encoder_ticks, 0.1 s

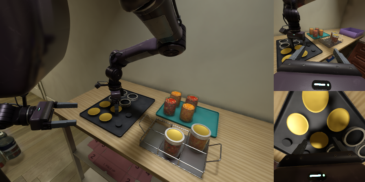R joints 46 44 -77 84 -66 -27 29, 433 -232 30, 0 0 -100, 100 1 0, 88. L joints 36 48 -110 109 16 18 30, 248 -62 154, 12 -98 -17, -99 -12 0, 100. Torso joints 933. Base. Camera -192 -202 476, 85 -21 -48, -22 -98 3
2577,2553,1170,2998,1299,1741,2378,88,2460,2593,798,3285,2234,2252,2390,100,933,0,0,2048

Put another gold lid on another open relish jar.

2575,2556,1169,2999,1301,1742,2377,88,2460,2592,799,3285,2234,2252,2390,100,933,0,0,2048
